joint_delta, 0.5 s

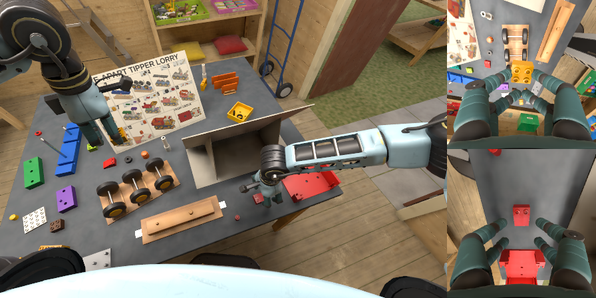R joints 85 32 -121 113 -111 66 -116, 364 -119 856, 3 -8 -100, 91 41 0, 44, tips 18 -30 131, 19 30 131, -19 30 131, -19 -30 131. L joints 94 74 -77 125 -79 108 -90, 364 288 1132, -5 7 -100, -80 -61 0, 27, tips 18 22 131, 19 -21 131, -19 -7 127, -19 8 127. Torso joints 779. Base. Head 4 56. Camera 124 6 1467, 56 4 -83, 7 -100 0

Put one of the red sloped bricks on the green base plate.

R459477485452469470502497t500504500i500497500m500497500r500503500 L500500500500500500500485t500492498i500511496m500498501r500502501 B500500500
